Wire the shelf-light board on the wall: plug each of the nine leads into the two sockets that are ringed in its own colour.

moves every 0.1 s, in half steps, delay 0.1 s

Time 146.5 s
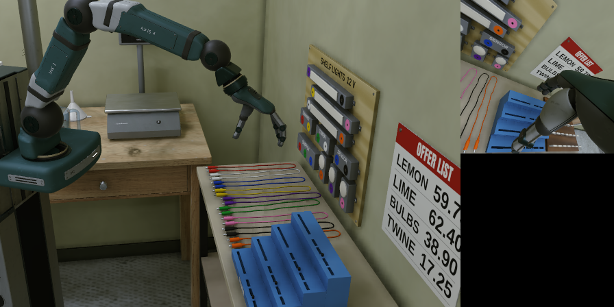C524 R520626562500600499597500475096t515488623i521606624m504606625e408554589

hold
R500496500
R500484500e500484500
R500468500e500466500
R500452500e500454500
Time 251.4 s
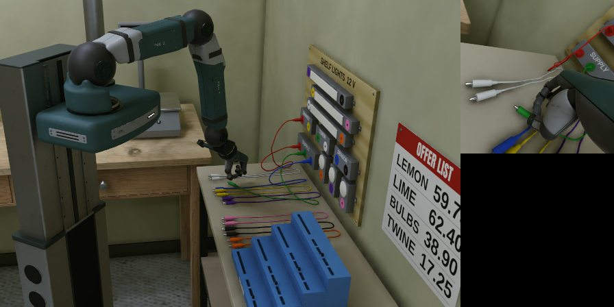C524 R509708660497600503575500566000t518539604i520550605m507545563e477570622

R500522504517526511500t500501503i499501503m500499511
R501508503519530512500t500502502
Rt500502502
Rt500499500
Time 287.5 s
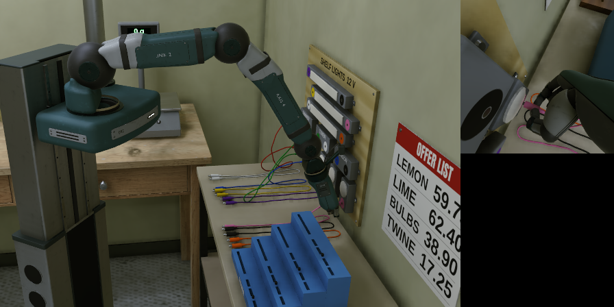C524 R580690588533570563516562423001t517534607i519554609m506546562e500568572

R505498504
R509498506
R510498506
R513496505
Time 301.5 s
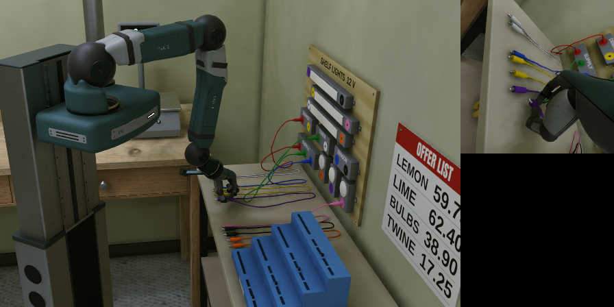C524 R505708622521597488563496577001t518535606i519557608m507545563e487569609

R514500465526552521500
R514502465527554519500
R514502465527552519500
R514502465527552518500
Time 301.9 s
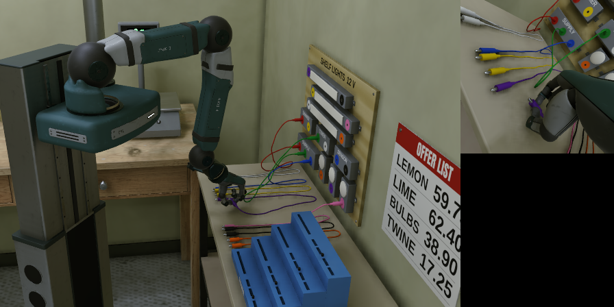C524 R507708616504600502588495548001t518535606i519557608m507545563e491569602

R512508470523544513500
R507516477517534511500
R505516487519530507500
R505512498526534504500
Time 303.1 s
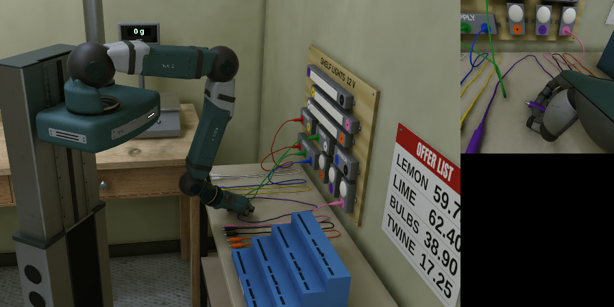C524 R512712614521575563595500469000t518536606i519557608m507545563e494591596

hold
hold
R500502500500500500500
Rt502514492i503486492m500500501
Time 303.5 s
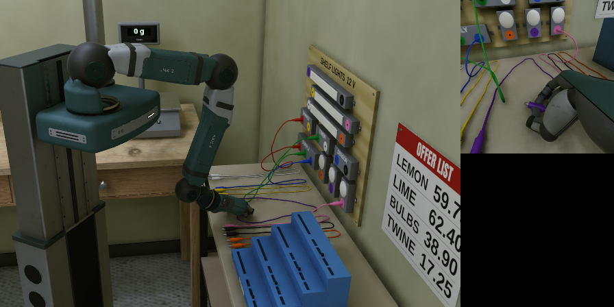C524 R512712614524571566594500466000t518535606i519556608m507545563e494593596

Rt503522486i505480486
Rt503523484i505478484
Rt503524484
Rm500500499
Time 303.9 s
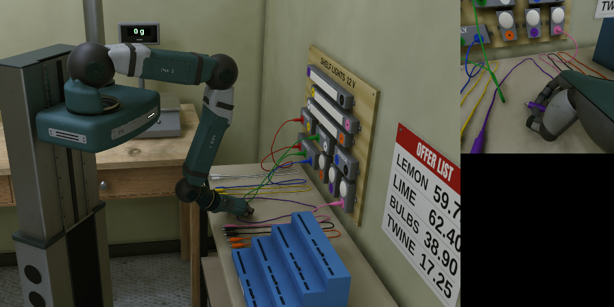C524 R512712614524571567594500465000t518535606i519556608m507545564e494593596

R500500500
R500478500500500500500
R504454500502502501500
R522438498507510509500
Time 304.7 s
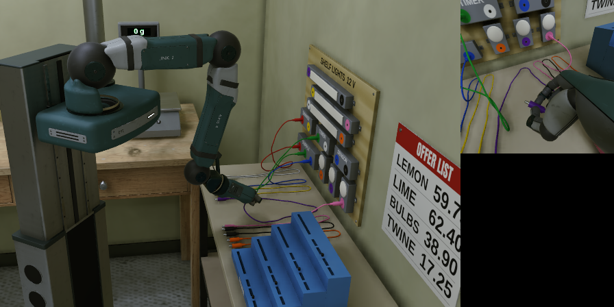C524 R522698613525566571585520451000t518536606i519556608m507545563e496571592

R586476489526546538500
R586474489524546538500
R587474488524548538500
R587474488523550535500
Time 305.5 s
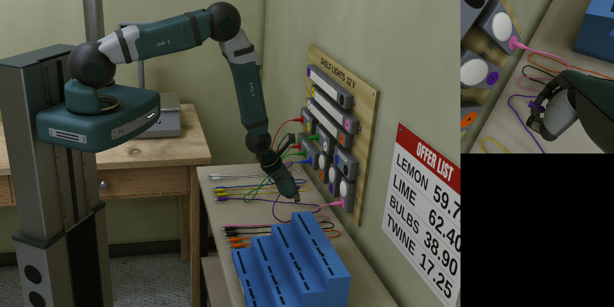C524 R559688611542559569520568430000t518536606i519556608m507545563e496559586

R567508505502510505500
R550510505
R533506503
R517504500
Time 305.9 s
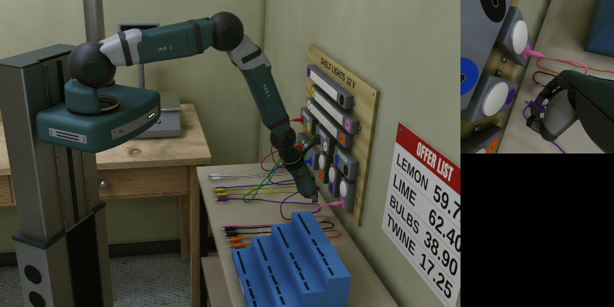C524 R571690612544559567512571430000t518536606i519556608m507545563e497565585

hold
hold
hold
R509500504499500502500
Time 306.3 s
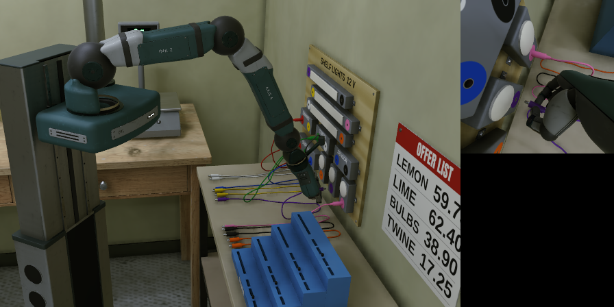C524 R573690612544559567512570430000t518536606i519556608m507545563e497566585

R519502507498500506500
R521502506498500506500
R516500504
R510500502
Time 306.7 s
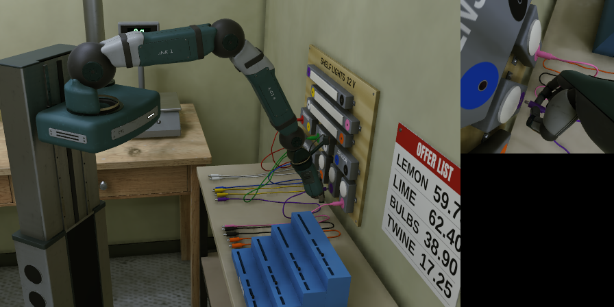C524 R576691613542561567510570429000t518536606i519556608m507545563e498568585

R508500501
R509500499
R509500499
R509498499
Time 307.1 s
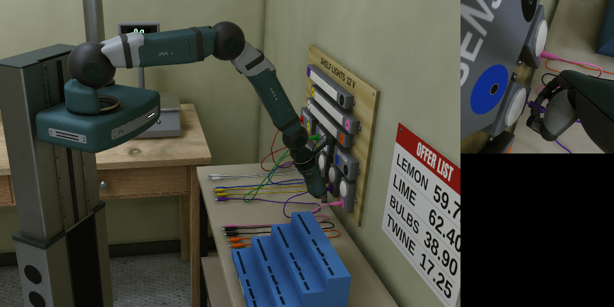C524 R577691613542561567510570429000t518536606i518556608m507545563e498570585

R507496499
R506494496
R506494496500502500500
R504494495
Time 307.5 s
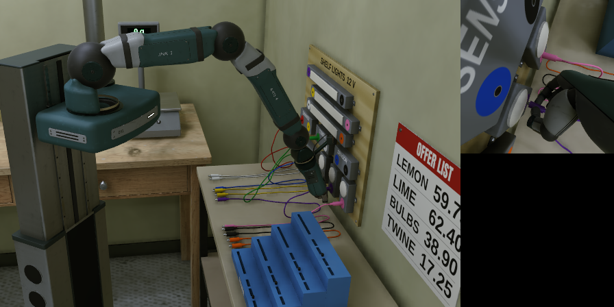C524 R578690613542561567510570429000t517536606i518556608m507545563e498569585

R504492495
R504494495
R503496497
R503498499
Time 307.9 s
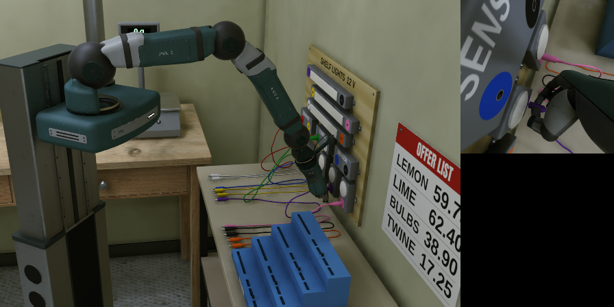C524 R578690613542562567509570429000t517536607i518556609m507545563e498569585

hold
hold
hold
hold
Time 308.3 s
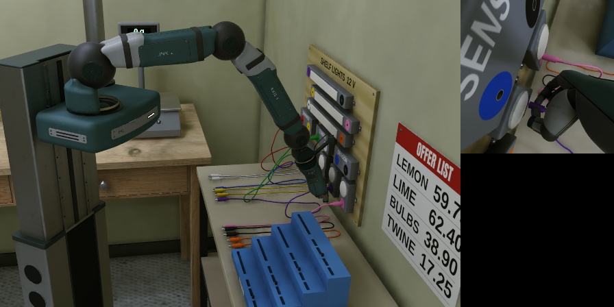C524 R578690613542562567509570429000t517536606i518556609m507545563e498569585

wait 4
R505496498
R507496499
R511496500
R513496501
R514494502
R514496502
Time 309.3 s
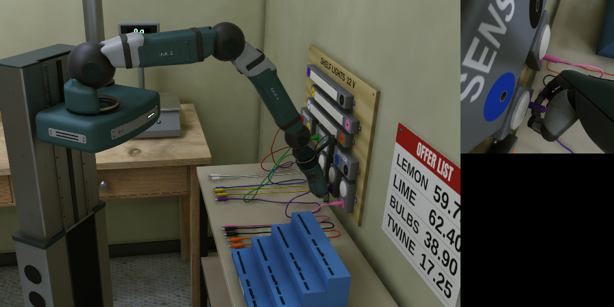C524 R579690613542562567509570429000t516536606i518557609m507545563e498570585

R514496502
R516496502
R521496502
hold
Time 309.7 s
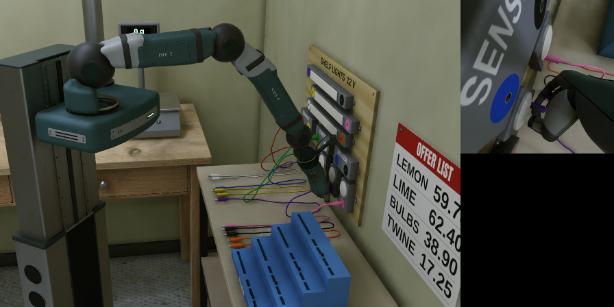C524 R580690613542562567509570429000t516537606i518557609m507545563e498571585

R518496503
hold
hold
R504498500t504517489i504483488
R494498498500500500500t501505497i501494497
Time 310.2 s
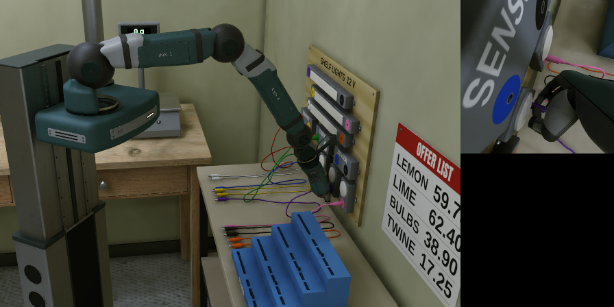C524 R580690613542561567509570429000t515537606i518557609m507545563e498570585

R493500497t500499500i500501500
Rt499497500i499504500
Rt499495500i499507499m500500501
Rt500490500i499511499m500499505
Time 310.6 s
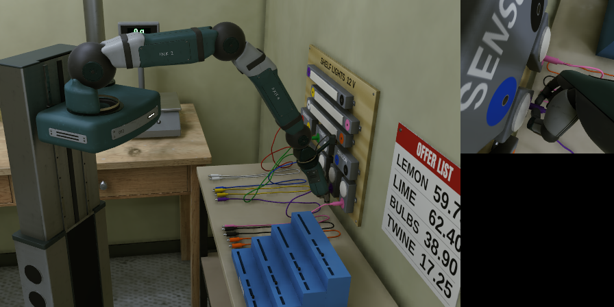C524 R579690613542562566509570429004t515533606i518560609m507545563e498569585

Rt501491500i499507499m500498507
Rt502496500m500498508
R496496499t501496500i500504500m500500506
R489486489500502500500m500501504
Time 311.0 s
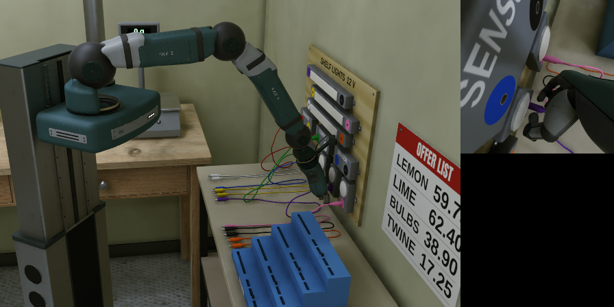C524 R579690613542562566509570429015t517525606i517568608m507543571e498569585

R477476478m500501503
R452464474500502500500t500499500
R429458473498498499500
R416462473491482494500
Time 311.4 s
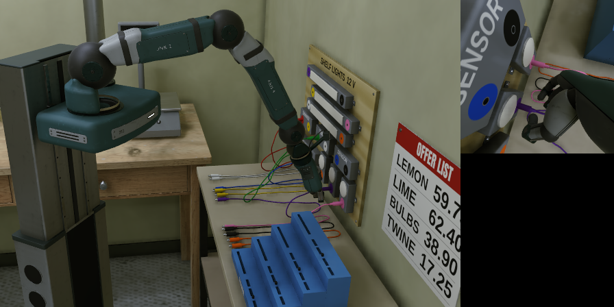C524 R570683608543562566509570429019t517523606i517571608m507544574e496557583

R416472473485466490500
R430488476478452485500
R446500478474446483500
R454508479471444482500
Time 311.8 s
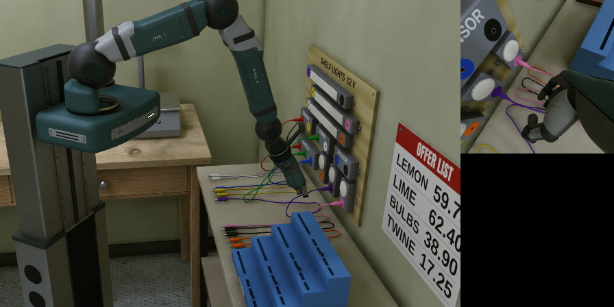C524 R555680602529568568537557427019t517523606i517571608m507544574e493548580

R455508482470444484500
R455508482468444483500
R458506481468444483500
R458508481466446482500
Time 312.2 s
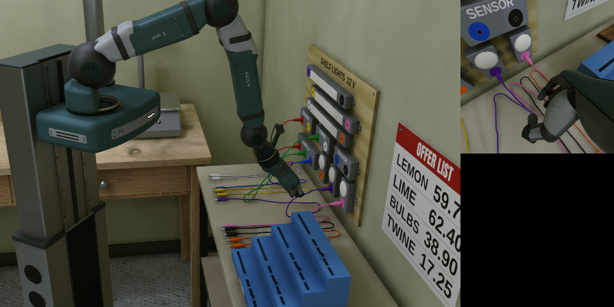C524 R545682598512580559571535439019t517523606i517571608m507544574e493547578

R457508483466446482500
R457508483464448481500
R459506484464448481500
R459506484462448482500
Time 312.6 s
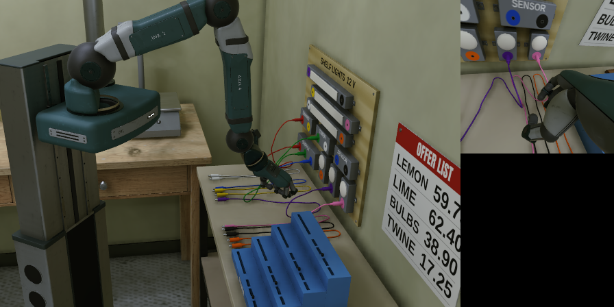C524 R536684593505591541593511464019t517523606i517571608m507544574e493547577

R457506485462448482500
R457506485462450482500
R458508485460450482500
R458508485460450482500
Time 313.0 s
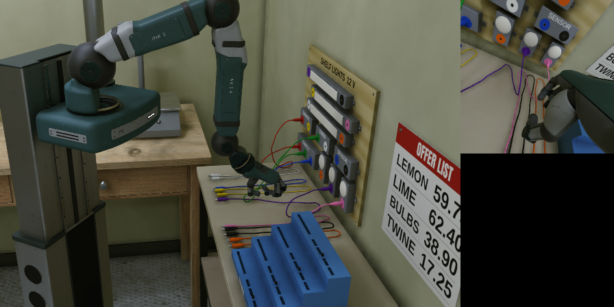C524 R528685589507599516600493499019t517523606i517571608m507544574e494548577

R458506485457452483500
R458506485457452483500
R457508485458454481500
R457508485458454481500
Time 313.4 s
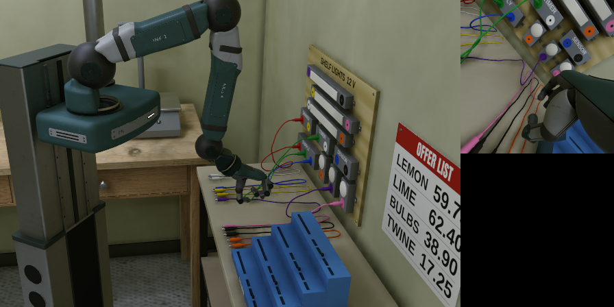C524 R519687584520598490592485536019t517523606i517571608m507544574e495552578

R458506485456454480500
R458508485454456481500
R458510485454456481500
R459522484456458480500
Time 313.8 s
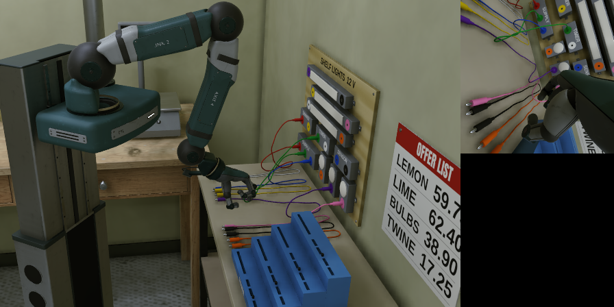C524 R512688581539587469573490567019t517523606i517571608m507544574e497558580

R461536484458464481500
R474556490471476486500
R487568495485488494500
R496560499
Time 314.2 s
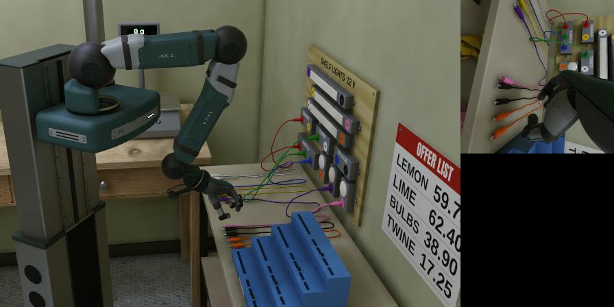C524 R507698578554575461559499581019t517523606i517571608m507544574e500576581

R500540500
R500520500500500500500
hold
hold
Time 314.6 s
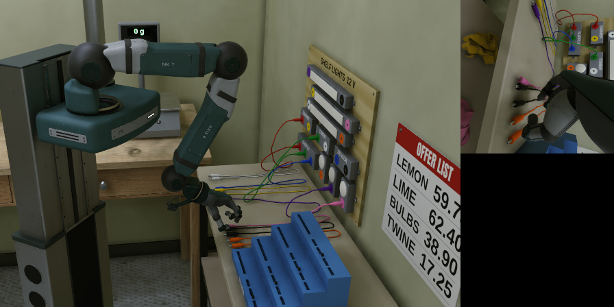C524 R507703578554574461559500581019t517523606i517571608m507544574e500581581

hold
R499516502
R502532501
R502536501
R500528500
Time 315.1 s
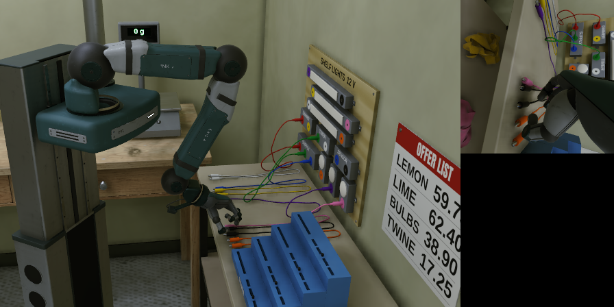C524 R507708578554574461559500581019t517523606i517571608m507544574e500586581

R499520502
R500512500
R500506500
hold
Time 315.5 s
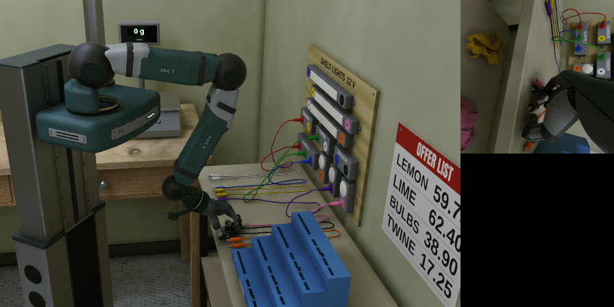C524 R507711578554574461559500581019t517523606i517571608m507544574e499589581

hold
Ri499500500
hold
Rt500505500i500495500
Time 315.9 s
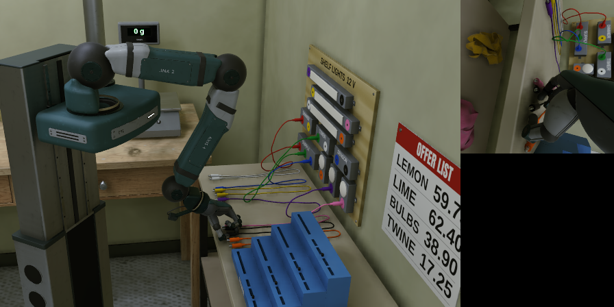C524 R507711578554574461559500581019t517523606i517571608m507544574e499589581

hold
Ri501495500
Rt501502500i501495500
Rt501502500i501495500
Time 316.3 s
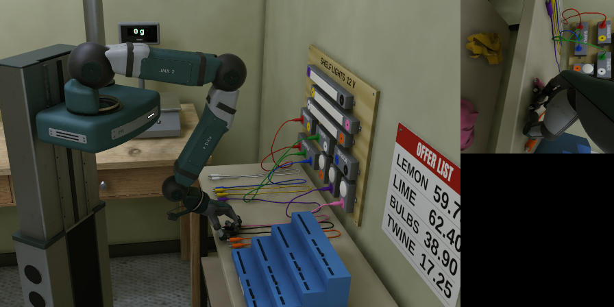C524 R507711578554574461559500581013t517527606i517566608m507544574e499589581

Ri501495500
R500500500t500503500i500495500
Rt500503500i500495500
Rt500504500i501494500
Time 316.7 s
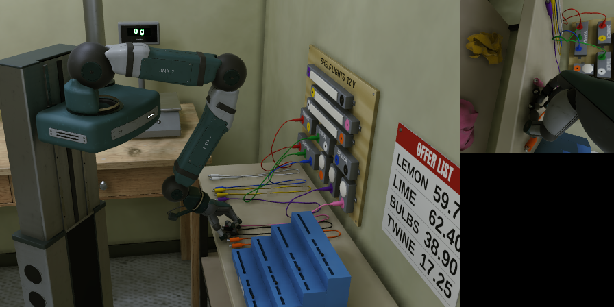C524 R507711578554574461559500581007t518530607i518561608m507544574e499589581

Rt500502500i500499499
Rt500503499i501496498m500500499
Rt501505497i501494496m500500497
Rt500506497i501493497
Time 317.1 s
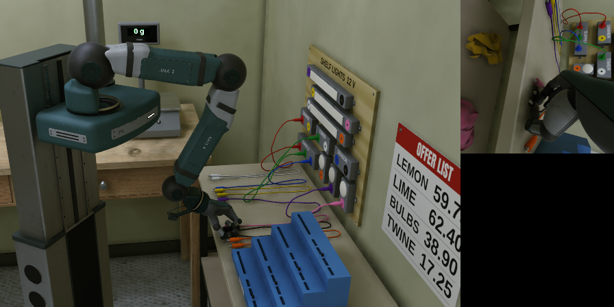C524 R507711578554575461559500581003t517532606i518558608m507544574e499589581

Rm500500497
Rt500503499i501495498m500500497
Rm500500497
Ri501494497m500500497
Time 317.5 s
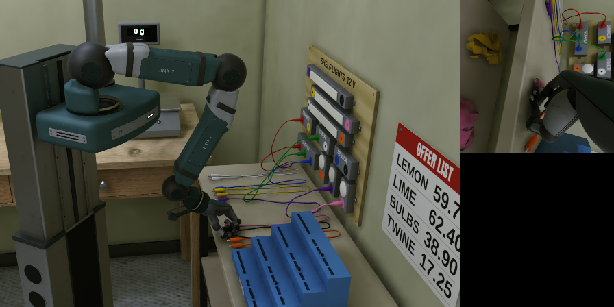C524 R507711578554574461559500581001t518535605i518557608m507544570e499589581

Rt500503499m500500497
Rt500505498i501492496m500500497
Rm500500497
Ri502492496m500500497
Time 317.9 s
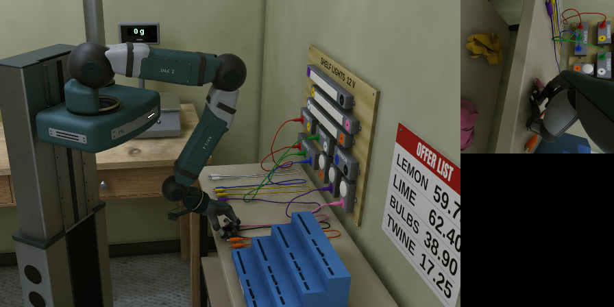C524 R507711578554575461559500581001t518535605i518557609m507544566e499589581

Rt501506498
hold
Ri501491495m500501499
Rt501508497i501489494
